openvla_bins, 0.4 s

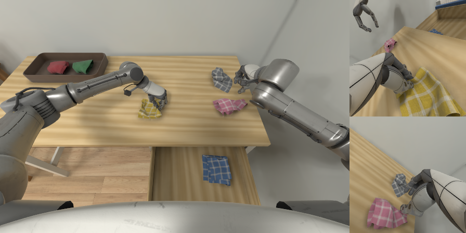R 288 -137 665, 0 41 91, 0 -91 41, 36, tips 14 25 134, 25 77 135, 7 77 135, -11 77 131. L -82 -54 778, 2 56 83, -99 -10 9, 0, tips 17 -42 135, 26 -57 136, 7 -57 137, -11 -51 131. Base. Head 0 56. Camera 1458, 0 -56 -83

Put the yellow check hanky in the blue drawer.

128 128 128 128 128 128 88 128 128 128 128 128 128 128 128 128 128 128 128 125 117 111 128 124 126 1 128 128 128 128 128 128 128 128 128 128 128 128 128 128 128 128 128
